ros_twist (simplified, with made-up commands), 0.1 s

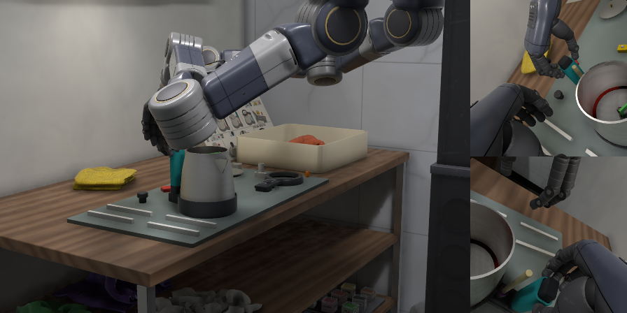R 590 2 141, -2 1 -100, 26 96 0, 35, tips 15 22 124, 21 72 126, 3 72 126, -12 65 122, -28 67 109. L 507 130 185, 0 2 -100, -87 50 1, 53, tips 15 -13 124, 21 -81 125, 4 -81 126, -12 -81 122, -28 -84 110. Base. Camera -445 1311 456, 54 -82 -20, -83 -55 -1

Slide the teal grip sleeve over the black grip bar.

right_twist: {linear: {x: -0.003, y: -0.038, z: 0.156}, angular: {x: -0.01, y: 0.00, z: -0.17}}
right_gripper: {position: 0.042}
right_thumb: {thumb_x: 0.000, thumb_y: -0.016, thumb_z: 0.000}
right_index: {index_x: 0.000, index_y: 0.000, index_z: 0.000}
right_middle: {middle_x: 0.000, middle_y: 0.000, middle_z: 0.000}
right_ring: {ring_x: 0.000, ring_y: 0.065, ring_z: 0.000}
right_little: {little_x: 0.000, little_y: 0.065, little_z: 0.000}
left_twist: {linear: {x: -0.025, y: -0.222, z: 0.004}, angular: {x: -0.01, y: -0.03, z: 0.30}}
left_gripper: {position: 0.054}
left_thumb: {thumb_x: 0.000, thumb_y: 0.000, thumb_z: 0.000}
left_index: {index_x: 0.000, index_y: 0.000, index_z: 0.000}
left_middle: {middle_x: 0.000, middle_y: 0.000, middle_z: 0.000}
left_ring: {ring_x: 0.000, ring_y: 0.000, ring_z: 0.000}
left_little: {little_x: 0.000, little_y: 0.000, little_z: 0.000}
cmd_vel: {linear: {x: 0.000, y: 0.000}, angular: {z: 0.00}}
